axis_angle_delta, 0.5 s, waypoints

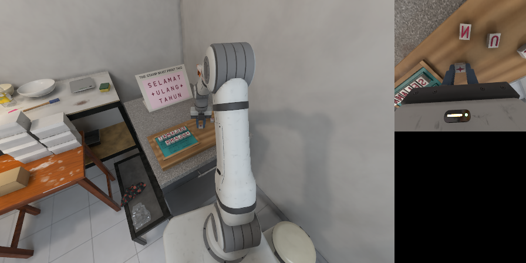R 579 -73 56, 0 0 -100, -27 -96 0, 25. Base. Head -17 46. Camera 1 126 637, 66 -20 -72, -29 -96 0

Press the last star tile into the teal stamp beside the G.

position: -0.1 0.3 2.2; rotation: 0.01 0.04 -1.00 0.8; gripper: 0.0
base: 0.0 0.0 0.0
